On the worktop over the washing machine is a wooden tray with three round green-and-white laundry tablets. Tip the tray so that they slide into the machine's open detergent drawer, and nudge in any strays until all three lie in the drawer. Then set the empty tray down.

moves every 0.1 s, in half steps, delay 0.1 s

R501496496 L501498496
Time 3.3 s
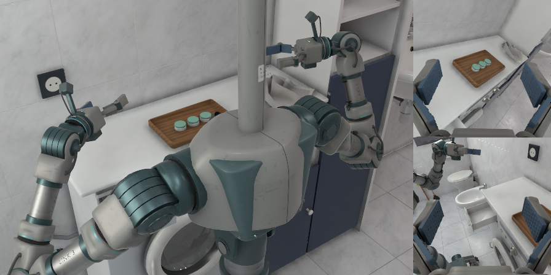C535 R538649555403507477478511597096e608718537 L432664521531507595590465473096e401718416

B499496500
B495487500
B489474500
B485462500
L521492508 B482452500
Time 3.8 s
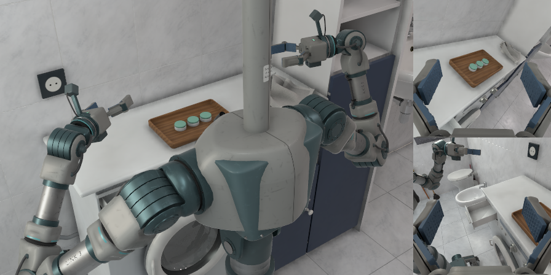C535 R546648556403508477478511597096e619718540 L440664522532506595589464472096e411718420

R518504512 B479446500
B477444500
L504496499 B478446500
B480450500
B482457500
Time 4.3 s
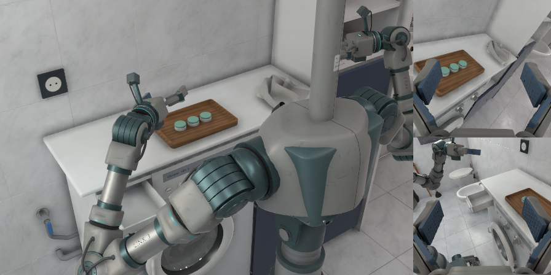C535 R578650567403506477478511597096e644718547 L472663532532507595590465473096e437718427

R489494492 B486467500
B491478500
B496489499
hold
hold
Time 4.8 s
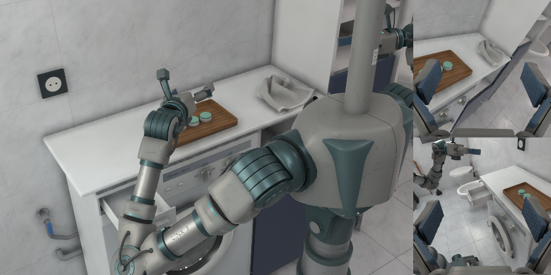C535 R591650570403507477478511597096e661717552 L486663536531507595590465473096e454718429

hold
hold
hold
hold
hold
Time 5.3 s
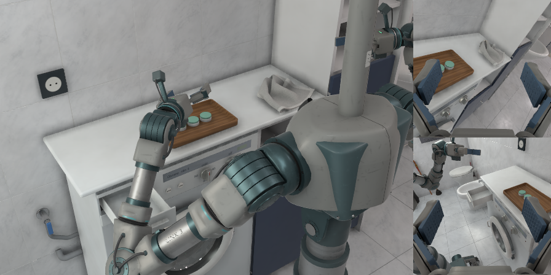C535 R590649569403507477478511597096e661717552 L485664535532507595589465473096e454718430

hold
hold
R499496496 L502508511495502505460 B500500500
L505520525489504514460
L508530540485506522460
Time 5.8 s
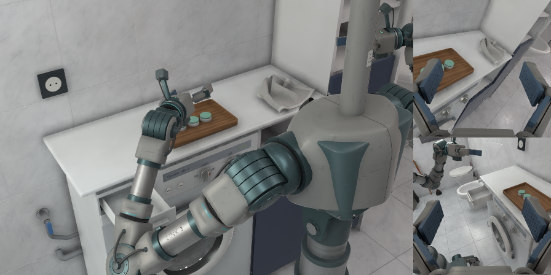C535 R591649570403507477478511597096e661718552 L486665538532510594590467473088e453717432

L511538549483510525460
L511540549481512525474
L509540545479512524500
L510538543480512527500
L508536540480514527500
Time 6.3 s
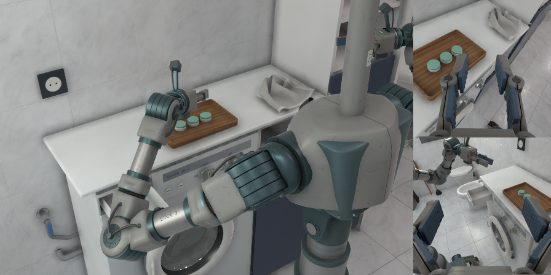C535 R591649570403507477478511597096e661718552 L489678553536537586593485467035e448709449

L507536538481514525500
L505536536481516525500
L504534533479516522500
L502530531479516522500
L502528529481518523500
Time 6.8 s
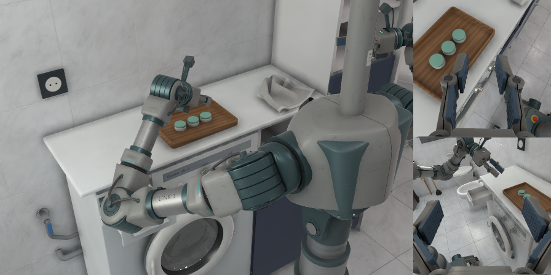C535 R591649570403507477478511597096e661718552 L490687563537558572590498455035e447703461

L503528527482520521500
L501526525482520521500
L500522522482520521500
L498520522480520518500
L498520522480522518500
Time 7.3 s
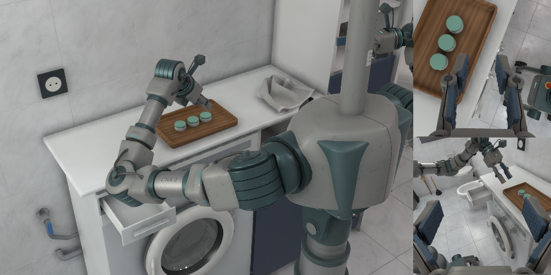C535 R591649570403507477478511597096e661718552 L491696571535578552579506439035e448695475

L496516520480524516500
L495514517480522516500
L495510515480522516500
L495508515481524515500
L496504511486520509500
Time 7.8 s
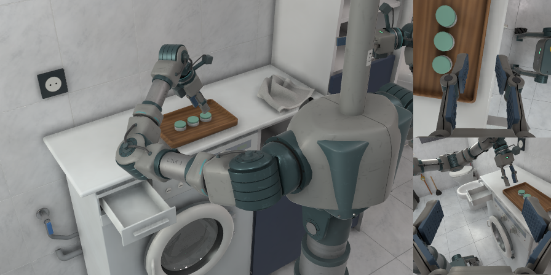C535 R591649570403507477478511597096e661718552 L489701578531592525560502420035e455683492

L495502507490512508500
L496498501495506505500
hold
hold
hold
hold
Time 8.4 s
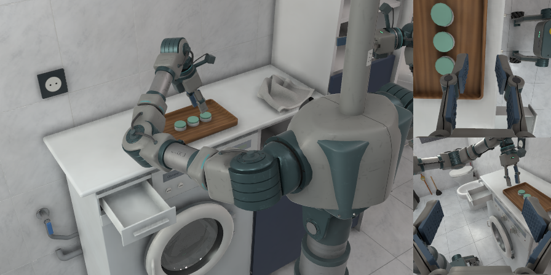C535 R591649570403507477478511597096e661718552 L489701579528594519555500416035e457680495

L501496496
L499494494
hold
hold
hold
L501522496500500500494
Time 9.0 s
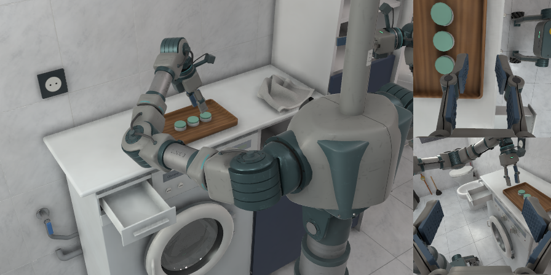C535 R591649570403507477478511597096e661717552 L489701579528594519555500417035e457680495

L503550496
L500566498
L500570498
L508570502
L517564507
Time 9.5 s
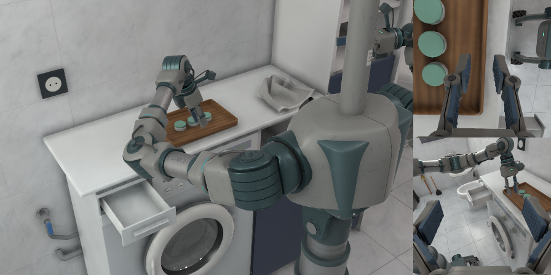C535 R591649570403507477478511597096e661717552 L490719579529594519555500416029e458689493

L517548507
L509528504
L504512499
hold
hold
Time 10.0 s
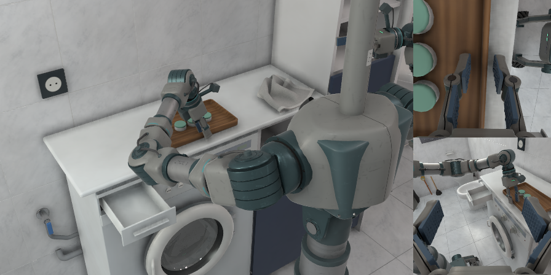C535 R591649570403507477478511597096e661717552 L492727581529594519555500416029e460692493

hold
hold
L500500498
L500506498
L500510498
L500496498
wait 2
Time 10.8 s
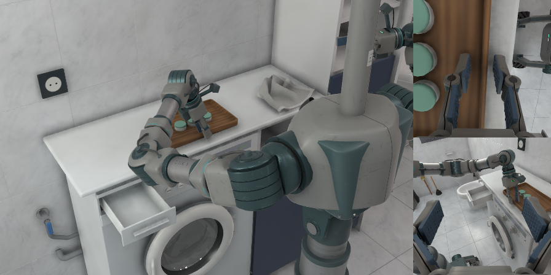C535 R591649570403507477478511597096e661718552 L492727581528594519555501416029e460692493

hold
hold
hold
L498498498500500500471
hold
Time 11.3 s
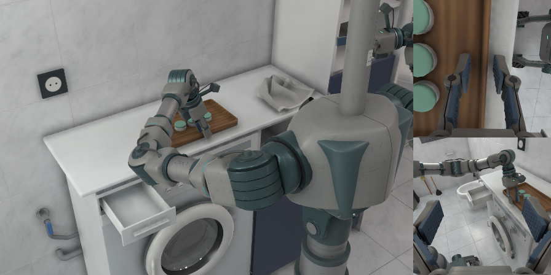C535 R591649570403507477478511597096e661717552 L492727581529594519555500416029e460692493

hold
hold
hold
hold
L501492496
L501484496
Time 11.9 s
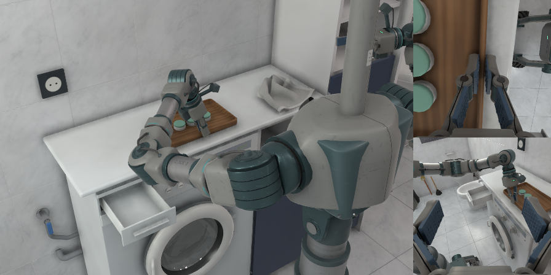C535 R591649570403507477478511597096e661718552 L492727581528594519555500416006e460692493

L501472496
L500458498
L500458498
L498472498
hold
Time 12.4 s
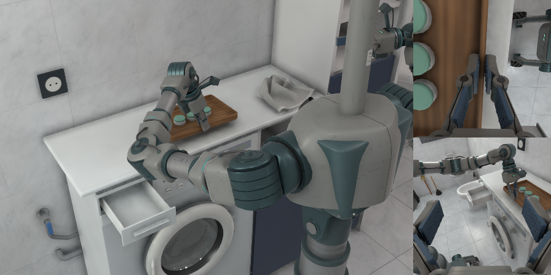C535 R591649570403507477478511597096e661717552 L492720581529594518555499416006e459689494

hold
hold
L505496476
L509500455502498500500
L514504438502492498500
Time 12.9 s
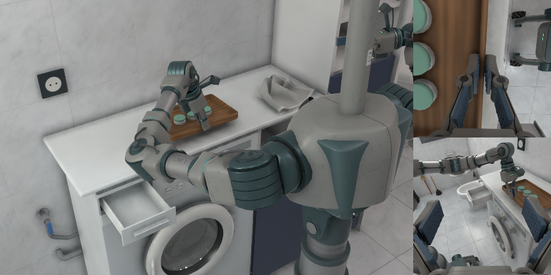C535 R591649570403507477478511597096e661717552 L493720578528594518555500417006e458689493

L520502429500486498500
L523488433496480491500
L523470445493476484500
L520462463491474482500
L515458476492474480500
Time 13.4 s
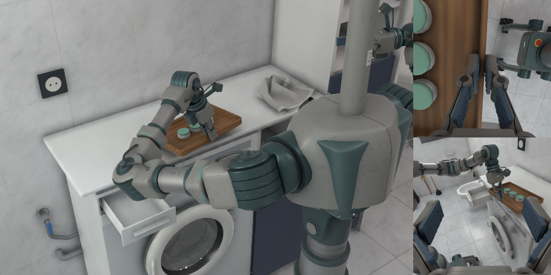C535 R591649570403507477478511597096e661717552 L498717562533592520569491428006e452694481

L507456487492474478500
L500456492494476478500
L495456495496476477500
L492458498498474477500e500510492
L487460502498474479500
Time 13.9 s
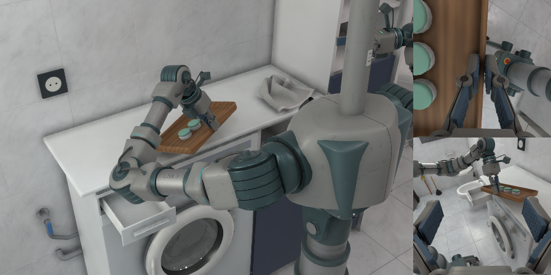C535 R591649570403507477478511597096e661718552 L499706560547585524580470449006e450695478

L484462501500474480500
L480462500502474478500
L476464497504474478500
L471464494506474479500
L469464492508474479500
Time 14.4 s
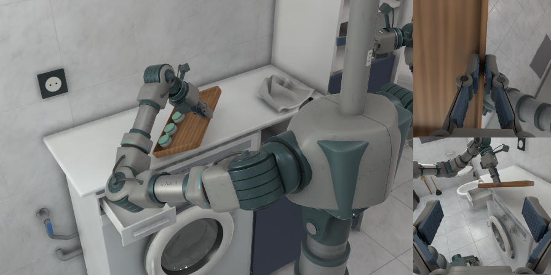C535 R591649570403507477478511597096e661718552 L494697560557573537582452469006e448697473

L468464486512474482500
L469466480516476483500
L469470473520478484500
L469474469521478486500
L470476465523478486500
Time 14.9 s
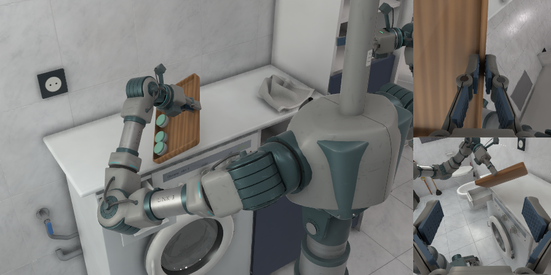C535 R591649570403507477478511597096e661718552 L485689556557556560578440481006e446702459

L471480462523478486500
L471486460523478488500
L472488458524480491500
L472492458525480489500
L470494457523478486500
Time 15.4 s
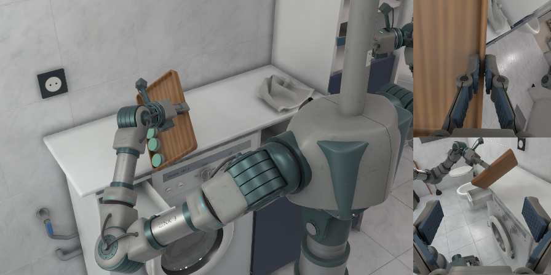C535 R591649570403507477478511597096e661718552 L476685545547530583573434483006e449711431

L467496459522478484500
L467498463520480484500
L470498467517482487500
L479498473514486493500
L491498484509494496500
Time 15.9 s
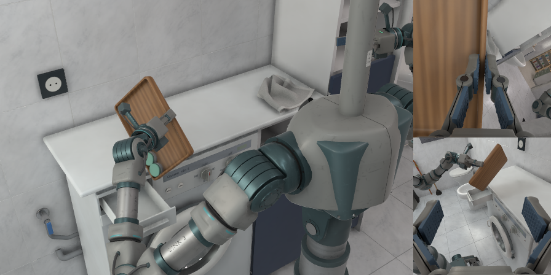C535 R591649570403507477478511597096e661718552 L468685535533509594567427484006e458718414

hold
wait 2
L500496498
hold
L502496498
hold
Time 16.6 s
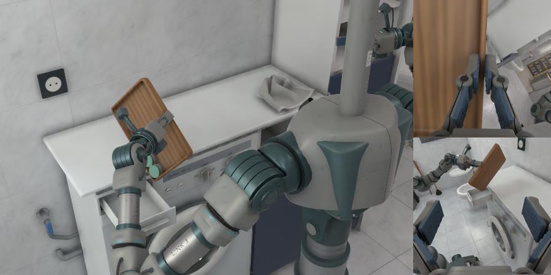C535 R591649570403507477478511597096e661718552 L467685535533508594566427483006e459719414

hold
hold
L491496486509494498500
L481498472516488491500
L474500464521484486500
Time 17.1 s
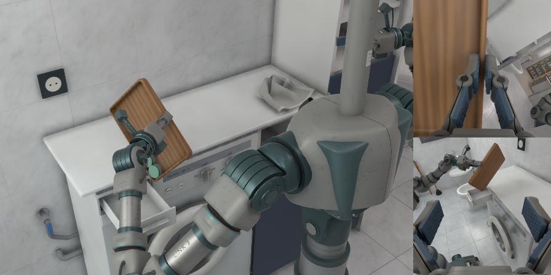C535 R591649570403507477478511597096e661718552 L465686532529501596564426482006e463721410

L469500463522484482500
L465504462523484478500
L462506464523486478500
L461508462525488476500
L462510458527492477500
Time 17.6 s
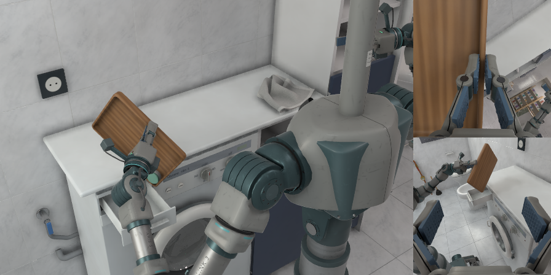C535 R591649570403507477478511597096e661718552 L456687523514479597553419475006e479731406

L465514452529496479500
L469514449530500482500
L476514455527500485500
L485512462525500489500
L489512465524500493500
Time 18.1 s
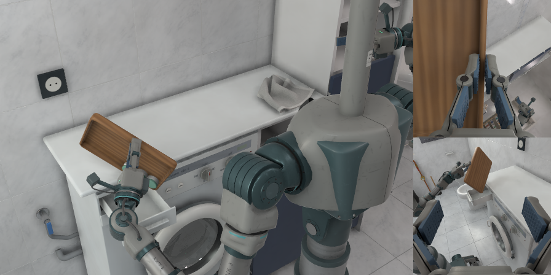C535 R591649570403507477478511597096e661718552 L447692511505455589539419457006e501743413

L489514465522500492500
L488514467522502492500
L488516469522502492500
L490516469522500492500
L489514471520500494500
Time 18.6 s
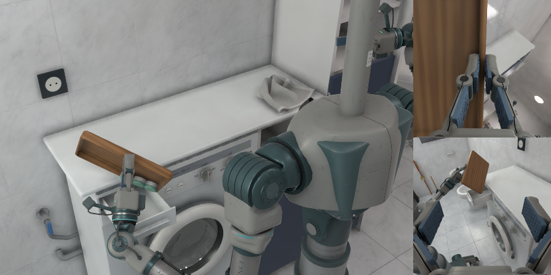C535 R591649570403507477478511597096e661718552 L444698502501438579533426441006e511746421

L493508482513500496500
hold
hold
hold
hold
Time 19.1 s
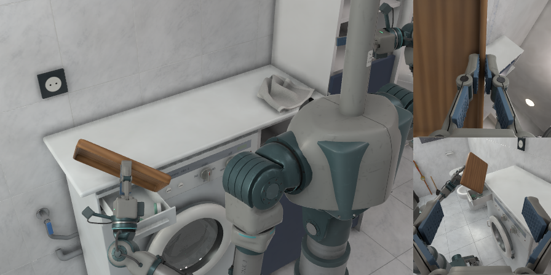C535 R591649570403507477478511597096e661718552 L443700500499433574531430436006e514747424

hold
L507484514491500504500
L515472529480500508500e480494480
L518466540473500511500e463490470
L521464549469502514500e445484460
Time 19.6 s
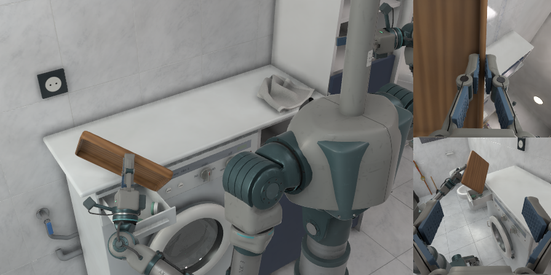C535 R591649570403507477478511597096e661718552 L446695506503443582535423446006e510746420

L522462555466504516500e423476456
L521462557466506516500e405464457
L523464558468508516500e391454462
L526466556470510516500e383442471
L526468554470514516500e381432484
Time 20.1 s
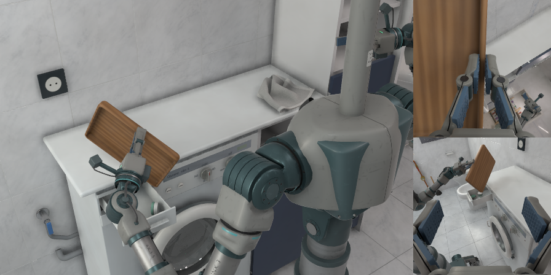C535 R591649570403507477478511597096e661718552 L451687521513470594543416467006e489738411

L528472553470516516500e384426501
L530478553472518517500e394426518
L533482551474520517500e407432535
L535486548476520520500e423442548
L536490546476520520500e437452559
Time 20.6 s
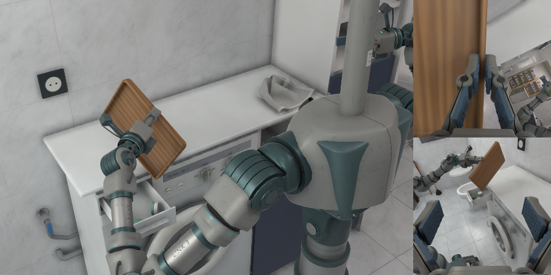C535 R591649570403507477478511597096e661718552 L461682537534502594553417483006e456716415

L538492544478522520500
L541494541480524520500
L544498537480524520500
L546500536482524521500
L547502532483524523500
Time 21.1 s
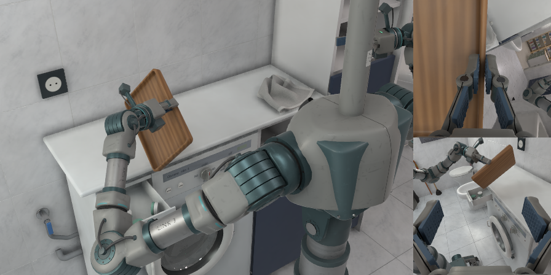C535 R591649570403507477478511597096e661718552 L472683549551529581565425486006e445707436

L546504527485524524500
L544508523487526524500
L545510521487526524500
L544514517487524524500
L542518513489526524500
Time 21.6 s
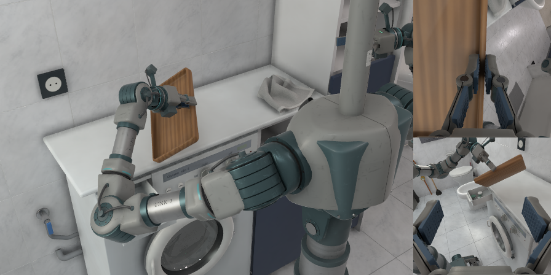C535 R591649570403507477478511597096e661718552 L484686556559550563575437479006e443701452

L541522510491526525500
L537526507493526525500
L534530505495526525500
L530532502495524527500
L527534499495524527500
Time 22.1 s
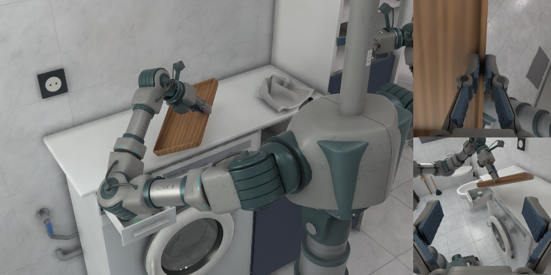C535 R591649570403507477478511597096e661718552 L494694559558569543581454464006e445696466

L525534499496526528500
L520538500499526526500
L515540499500524529500
L510540500502524529500
L506540501502524529500
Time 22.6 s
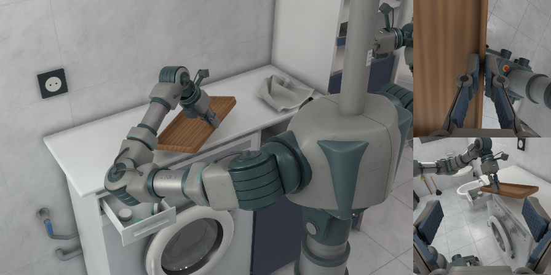C535 R591649570403507477478511597096e661718552 L500706560546584528580475445006e448693475

L502544502503524527500
L495542507505524525500
L486538518507526526500
L480534531506528522500
L471522555505528513500
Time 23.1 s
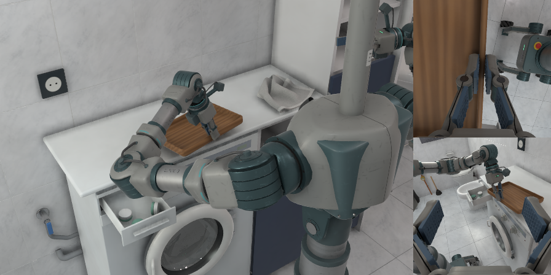C535 R591649570403507477478511597096e661718552 L498720565530593521565496424006e451692483

L466508577505524507500
L474500570503514505500
L486498550504504503500
L493508523
L497518504
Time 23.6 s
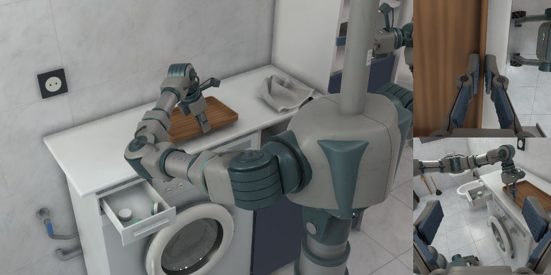C535 R591649570403507477478511597096e661718552 L492722581529594518555499416006e458687493

L499520496
L498514498
L500506498
hold
hold
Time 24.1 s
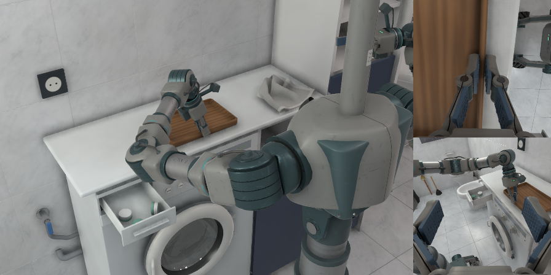C535 R591649570403507477478511597096e661717552 L492727581528594519555501416006e458690493

L501498496498500500540
L501498496498500500540
L501496496500500500540
L498498498500500498540
L498498498500500498528
hold
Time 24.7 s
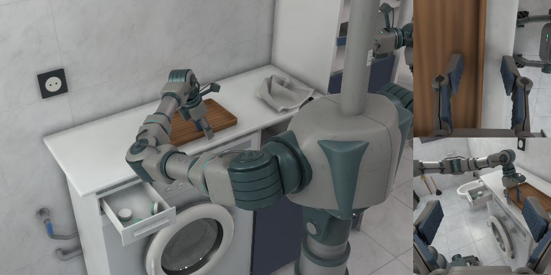C535 R591649570403507477478511597096e661718552 L492727581529594519555500416065e458690493

L499494496
L495478493
L488458489
L478436485
L471420480
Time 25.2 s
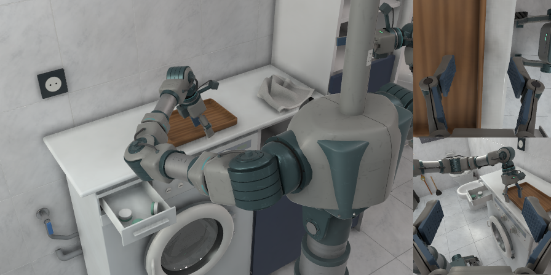C535 R591649570403507477478511597096e661718552 L491723580529594519555500416067e457688492

L465418473e483468493
L458424467
L452430466
L446434463
L443440458
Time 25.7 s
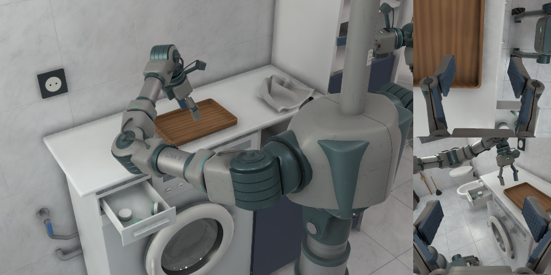C535 R591649570403507477478511597096e661717552 L479701572529594519555500417067e449677486

L443446458
L454456466
L466468475
L482484486e493484493
L495494495
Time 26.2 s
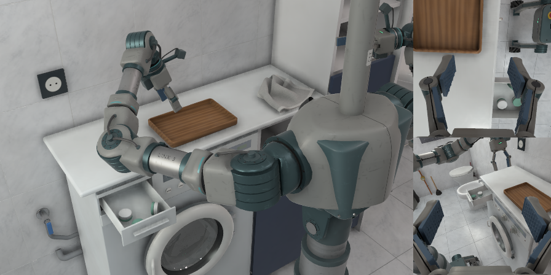C535 R591649570403507477478511597096e661718552 L466689564529594519555500417067e444671480

hold
hold
hold
hold
L499498496
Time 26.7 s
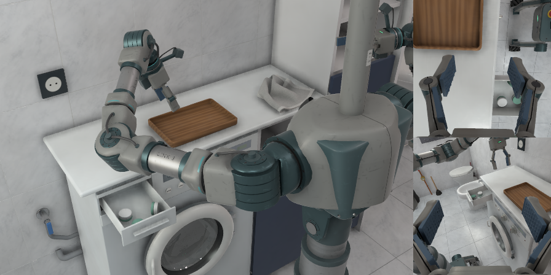C535 R591649570403507477478511597096e661718552 L466689564529594518555499416067e444671480

hold
hold
hold
hold
hold
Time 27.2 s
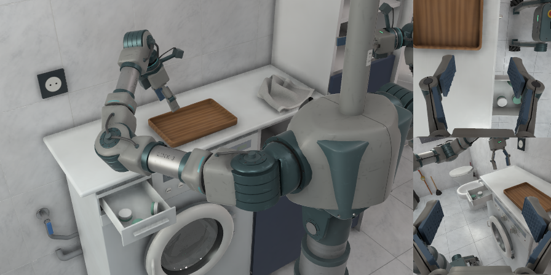C535 R591649570403507477478511597096e661718552 L466690564529594519555500416067e444671480

done
